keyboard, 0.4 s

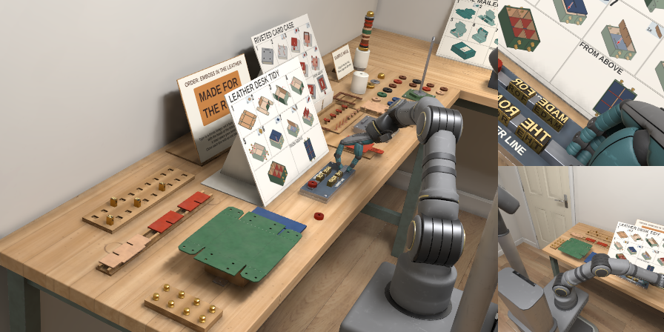R 373 854 1714, -13 97 -22, -90 -3 43, 9, tips 13 27 104, 18 49 105, 4 49 105. Base. Camera 887, 6 46 89, 99 -12 0

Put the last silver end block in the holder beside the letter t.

> r2 thumb -2 -16 5 index 1 10 3 middle 0 6 2
